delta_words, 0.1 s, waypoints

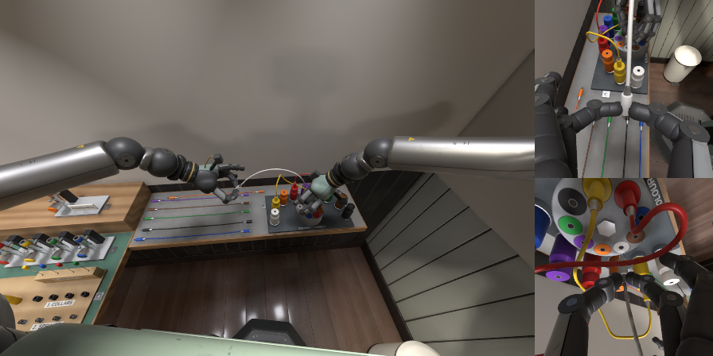R 135 547 420, -48 86 18, -42 -5 -90, 1, tips 0 -10 145, 23 49 146, 0 9 147, -23 41 147. L -96 461 389, 77 63 14, 14 6 -99, 4, tips 0 13 128, 23 -78 145, 0 -8 130, -23 -78 145. Base. Camera 1514, 0 72 69, 100 0 0

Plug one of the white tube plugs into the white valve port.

R down 6 near 1 cw 1 close 1t500511495i500500500m500484492r500500500 L away 1 close 4t500485491i500500500m500526477r500500500 B500501500
